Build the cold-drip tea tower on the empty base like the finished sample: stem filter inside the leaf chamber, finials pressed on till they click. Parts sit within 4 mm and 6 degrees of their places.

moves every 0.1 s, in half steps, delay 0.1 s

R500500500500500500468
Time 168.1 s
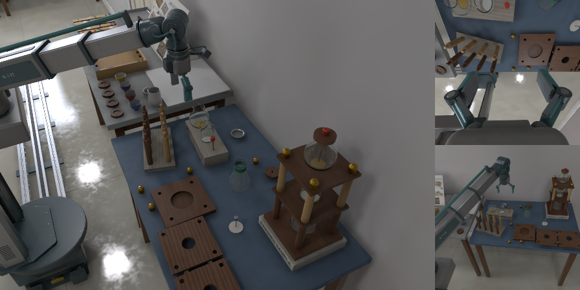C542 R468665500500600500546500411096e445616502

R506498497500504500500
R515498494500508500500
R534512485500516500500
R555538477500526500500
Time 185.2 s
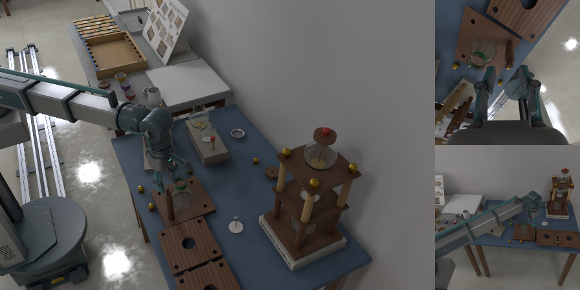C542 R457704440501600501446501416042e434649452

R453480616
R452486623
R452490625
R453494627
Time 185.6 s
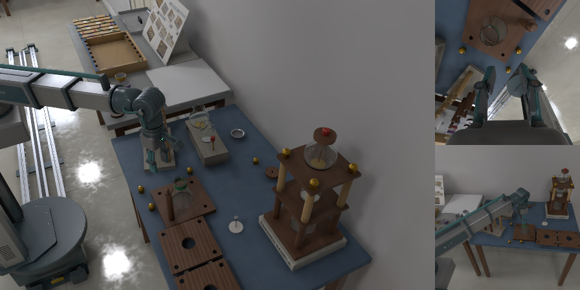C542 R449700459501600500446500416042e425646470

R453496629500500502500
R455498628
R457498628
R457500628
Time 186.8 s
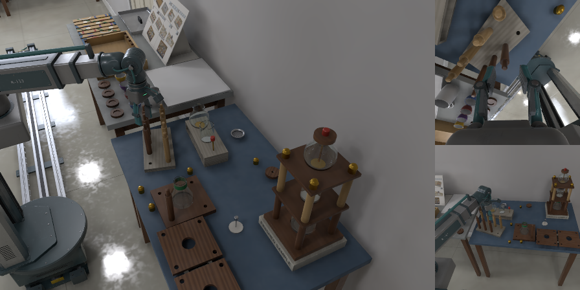C542 R429704516500600499446499416042e405652517

R500594500
R500590498
R500578498
R498554500
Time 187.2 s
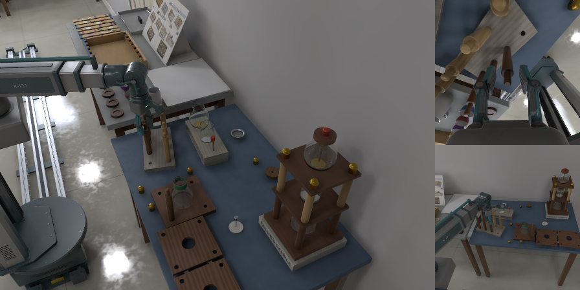C542 R429720517500600500446499416042e404664517

R500530500
hold
hold
hold
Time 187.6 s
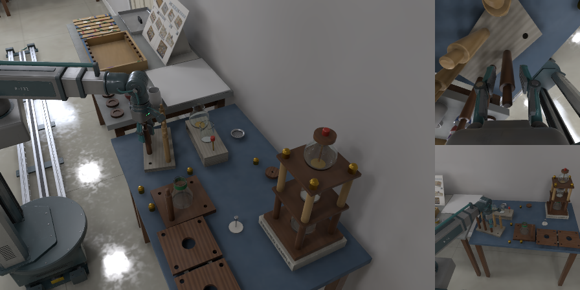C542 R429725517500600500446500416042e404667517

R500500500500500500472
hold
hold
hold
hold
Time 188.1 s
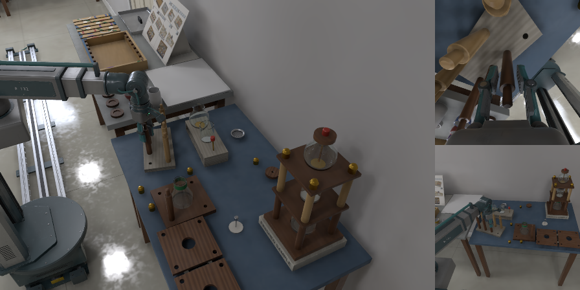C542 R429725517500600500446500416027e404667517

hold
R500496500
R500476500500500500492
R500452498
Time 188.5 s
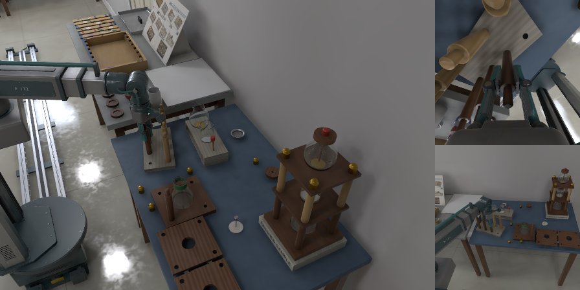C542 R429725517500600500446500416021e404666517

R502438490
R508434474
R524436446
R538440421
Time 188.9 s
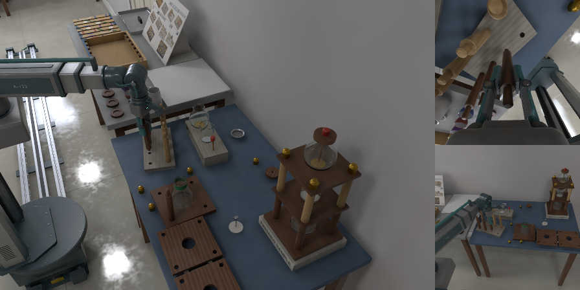C542 R430715514500600500446500416021e406658514

R554444405
R568450401
R580454405
R589458409
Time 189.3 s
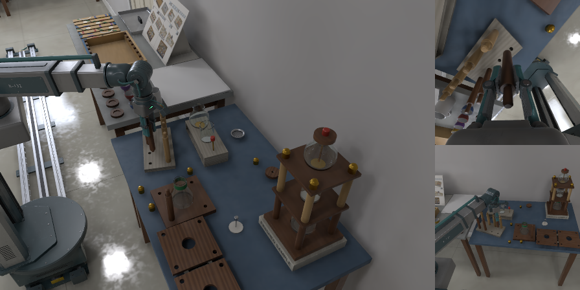C542 R439705499500600500446500416021e417650500

R598464412
R602472415
R604482415
R604492415
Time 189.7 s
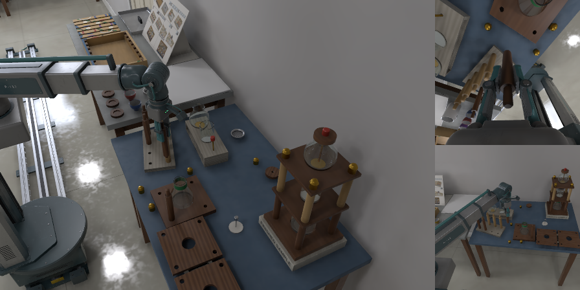C542 R456699484499600500446500416021e434645488

R600504412
R595518408
R589532405
R580546405
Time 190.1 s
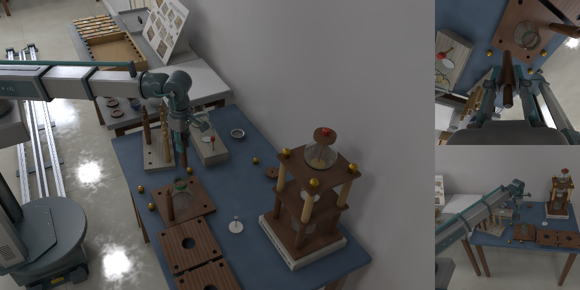C542 R473700469499600500446500416021e451647474

R569560406
R557574412
R540578431
R526574456
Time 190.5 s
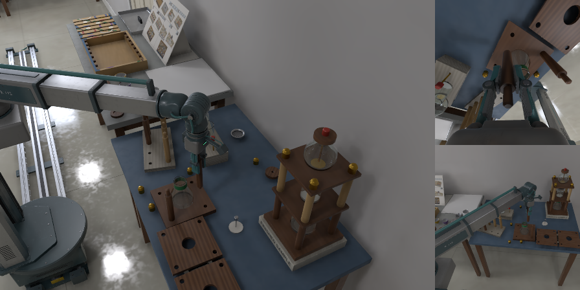C542 R485711453499600500446500416021e462657460

R511550478
hold
R500506498
hold
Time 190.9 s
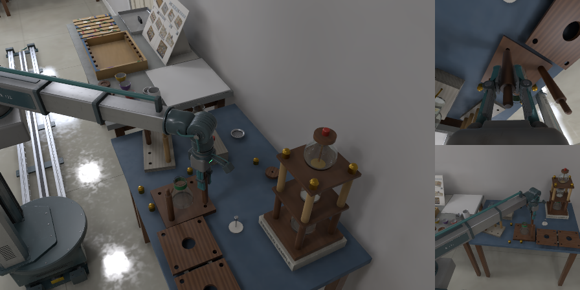C542 R487719449500600500446500416021e463662458

hold
R502510498
R504522497
R504532497
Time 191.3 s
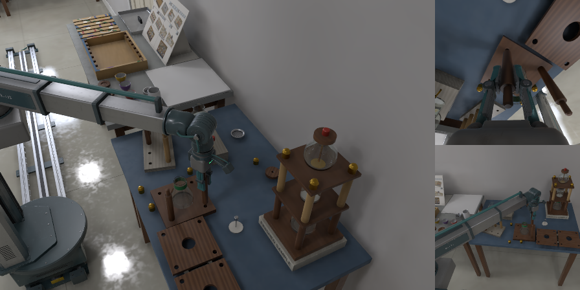C542 R487720449500600500446500416021e463662458

R502536500
R500528500
hold
R502522500
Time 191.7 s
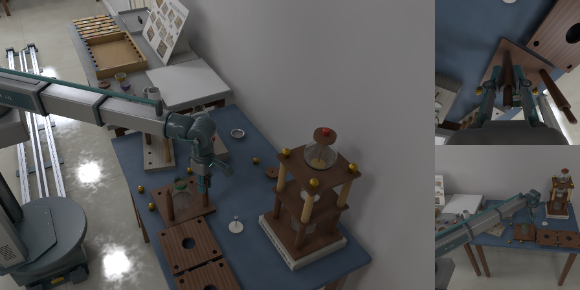C542 R487723449500600500446500416021e464666457

hold
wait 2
R502506500
R502496500
R502494500502500502500
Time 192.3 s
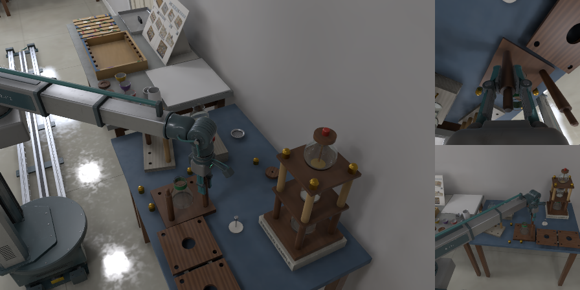C542 R487723449500600500446500416021e464666457

R500494500
hold
hold
hold
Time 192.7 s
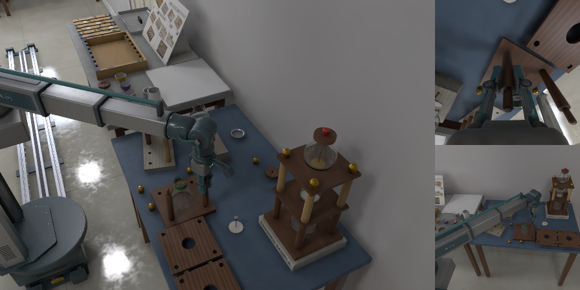C542 R487722449499600501446500416021e464665457

hold
R498502500
R498510500
R498516500
R500520500
R500516500
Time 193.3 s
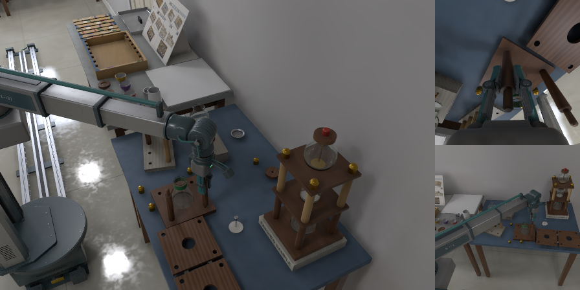C542 R487724449499600501446500416021e464667457

R500512500
hold
R500502500
hold
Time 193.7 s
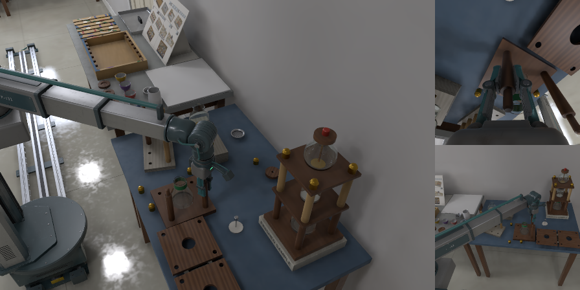C542 R487726449499600501446500416021e464668457

hold
R500502500500500502521
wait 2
R500500500
hold
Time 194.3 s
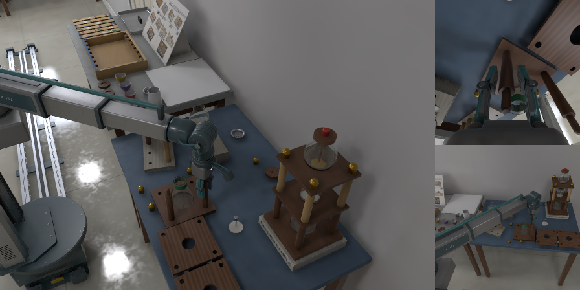C542 R487726449498600501446500416042e464669457

hold
R500478500
R500440500
R500408500
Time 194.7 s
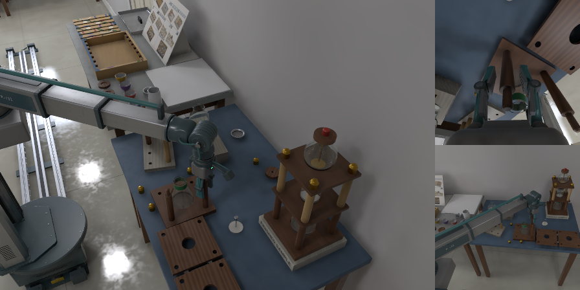C542 R487723449498600501446500416042e464666457

R500396500
R495408507
R489430518
R472448539
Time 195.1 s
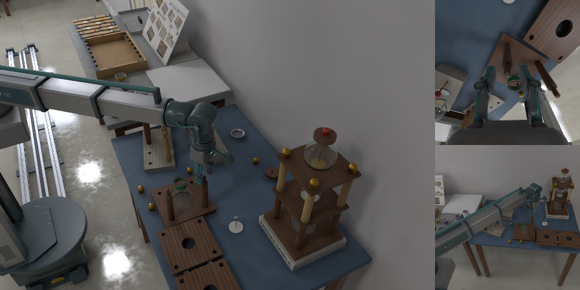C542 R486707450499600501446500416042e463652458

R449464564
R430472586
R419480602
R415486608
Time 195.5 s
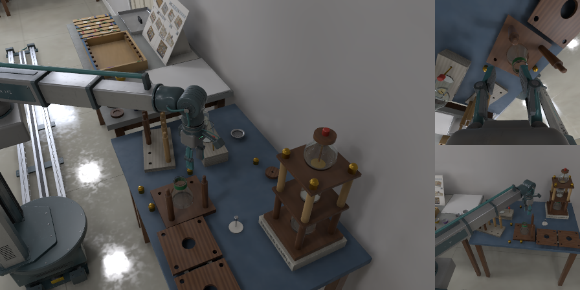C542 R476701463499600501446500416042e453647470

R414490612500500500500
R416490612
R416492614
R418494614500500500500
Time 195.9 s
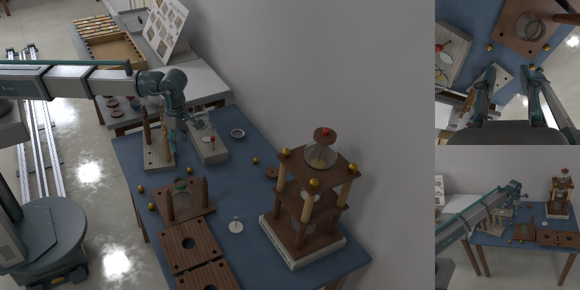C542 R462699482499600500446500416042e438646487

R419498616
R419498616
R419500616500500500500
R421500615
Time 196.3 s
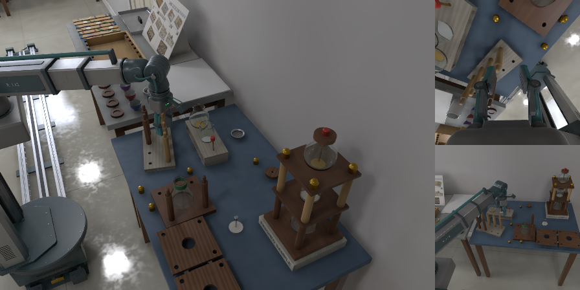C542 R448699501499600500446499416042e424646504

R421500615
R420502613
R420506611
R430514598
